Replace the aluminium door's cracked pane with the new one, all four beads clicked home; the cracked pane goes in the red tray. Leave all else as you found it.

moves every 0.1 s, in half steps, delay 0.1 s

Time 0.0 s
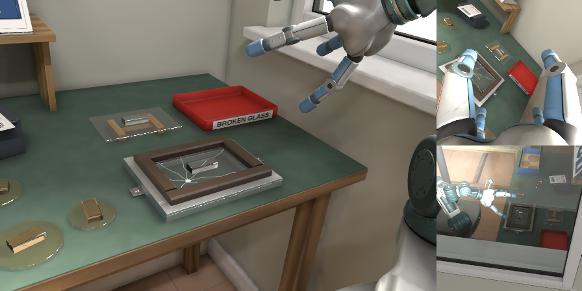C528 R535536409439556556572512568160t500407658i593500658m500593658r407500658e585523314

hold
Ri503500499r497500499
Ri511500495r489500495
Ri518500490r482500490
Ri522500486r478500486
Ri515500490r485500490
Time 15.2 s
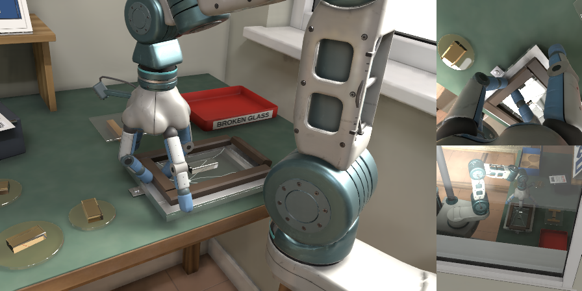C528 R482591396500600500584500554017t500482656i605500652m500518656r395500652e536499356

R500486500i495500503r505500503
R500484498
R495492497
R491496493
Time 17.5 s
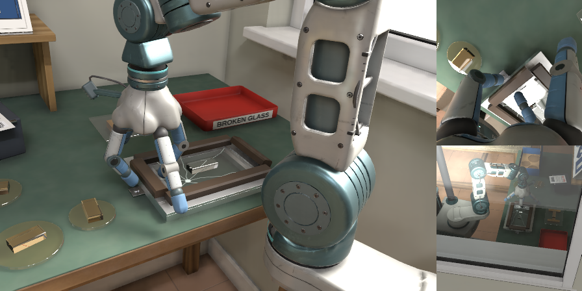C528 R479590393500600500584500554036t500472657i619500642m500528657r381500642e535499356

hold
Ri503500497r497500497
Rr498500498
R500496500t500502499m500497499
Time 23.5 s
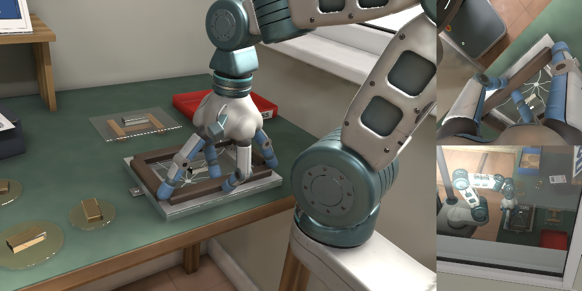C528 R510590394500600500446500584017t500482656i609500649m500518657r390500649e564502351

R505494493
R508498489
R508500487
R508504487
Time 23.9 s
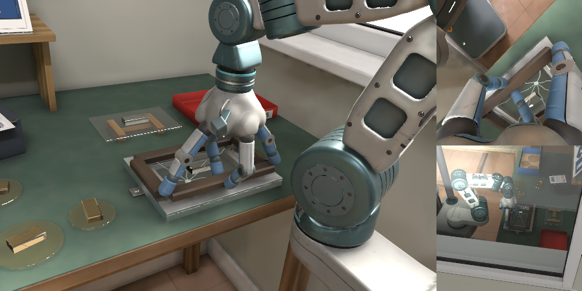C528 R512588392500600500446500584017t500482656i609500649m500518657r390500649e567503349

R505508491
R503510495
R502508498
hold
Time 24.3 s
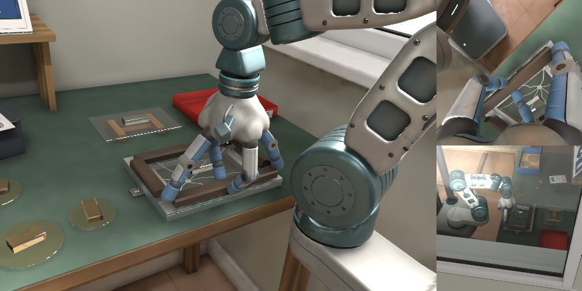C528 R513590390500600500446500584017t500482656i609500649m500518657r390500649e568503349

hold
Rt500513493i496500502m500477487r504500502
Rt500500501i499500500m500501500r501500500
Rt500498500i500500501m500502500r500500501
Rt500496500i500500501m500504500r500500501
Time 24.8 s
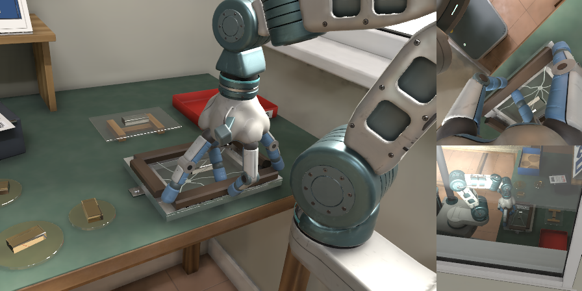C528 R513590390500600500446500584021t500481657i610500649m500521657r389500648e568503349

Rt500493500i503500498m500507500r497500498
Rt500492501i508500493m500508500r496500497
Rt500495501i510500492m500505500r489500491
Ri509500492
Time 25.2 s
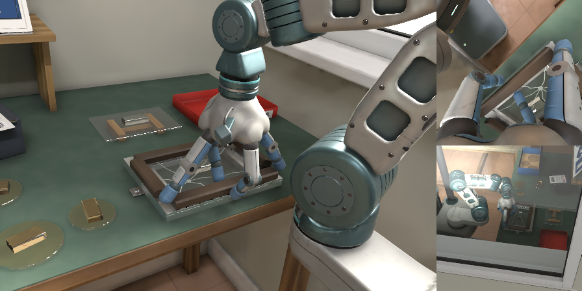C528 R513590390500600500446500584035t500473657i615500646m500527657r386500646e568503349

Rr492500494
Ri504500497
Rr498500498
hold
hold
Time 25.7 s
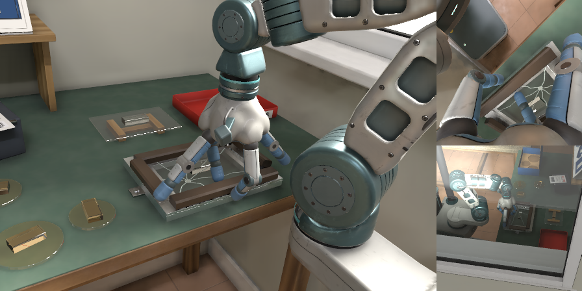C528 R513590390500600500446500584036t500473657i624500638m500528657r376500638e568503349

R500492500t500502499m500496499
R500482500t500512495i498500502m500482492r502500502
R500468500505500505500t500504499i500500499m500494498r501500500
R500458502512500514500t500512495i498500502m500482491r502500502
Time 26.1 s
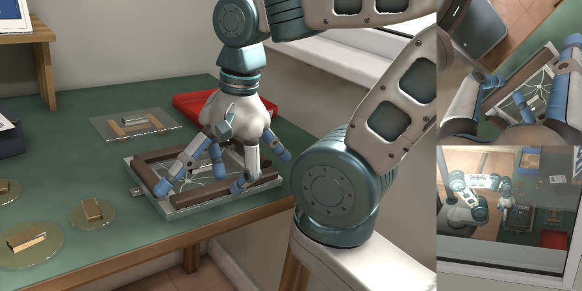C528 R513586391498600501446498584018t500480654i623500639m500517653r377500639e570504347

R499452506517500522500t500499501i501500499m500501501r499500499
R492452515520500525500t500508496i498500502m500487494r502500502
R480454531521500523500t500496502i501500499m500506504r499500499
R469458549519500518500t500504499i498500502m500494498r502500502
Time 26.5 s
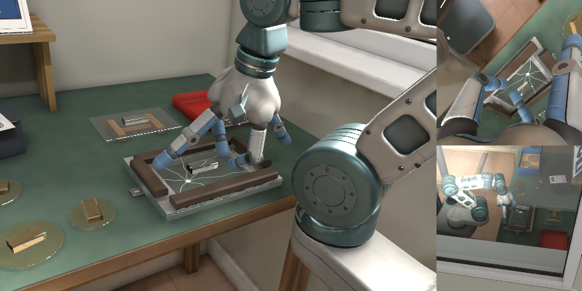C528 R511577393484598513448480583006t500485653i622500640m500510650r378500640e578509342

R455470569514500510500t500491505i502500498m500514507r498500498
R447486584508500503500
R446504588506502501500
R449518584504502499500
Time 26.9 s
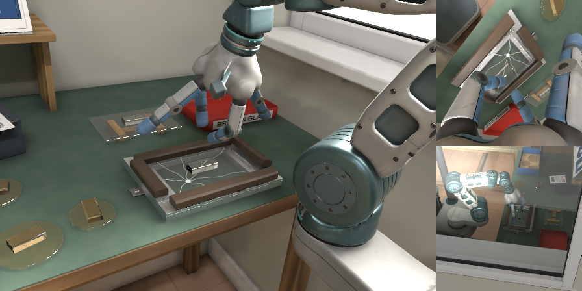C528 R500573410478595521449470581026t500476657i624500639m500522657r376500639e568503349

R459532568493500491500
R469540551483500480500
R478546533476500475500
R486546518477500477500
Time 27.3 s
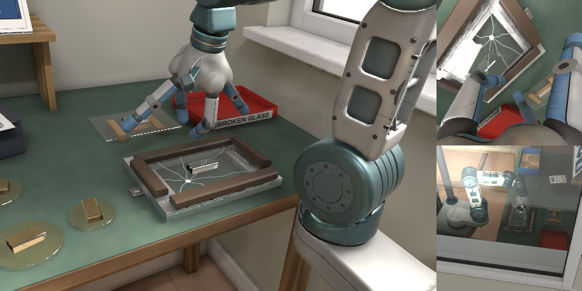C528 R493580421490599511447485583028t500476657i624500638m500524657r376500638e550499365

R493542509479500483500
R496536503486500488500
R500528500493500493500
R500522498
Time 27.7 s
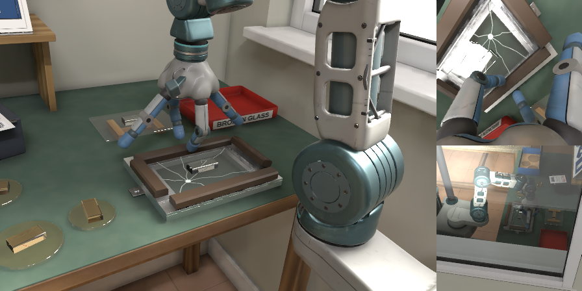C528 R492587422500600500446500584028t500476657i624500638m500524657r376500638e542500373

R500516500
R500512500
R500508500
hold
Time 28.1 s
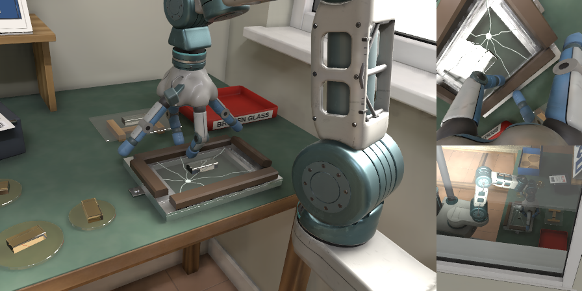C528 R492590422500600500446500584028t500476657i624500638m500523657r376500638e540501374

hold
Rt500505500m500496500
hold
Rt500505500
Rt500499500m500496501
